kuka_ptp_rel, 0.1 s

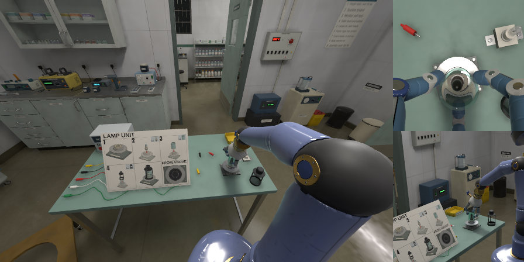R joints 51 10 46 119 -14 32 131, 515 -66 925, 39 -5 -92, -57 -79 -20, 43, tips 0 -29 146, 25 15 146, -26 15 146. Torso joints 426. Camera 28 148 1466, 81 -2 -59, -3 -100 0

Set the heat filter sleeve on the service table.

PTP_REL {A1 0.86, A2 -1.50, A3 0.38, A4 -1.79, A5 2.57, A6 2.72, A7 -2.29}
GRIP(28.8)
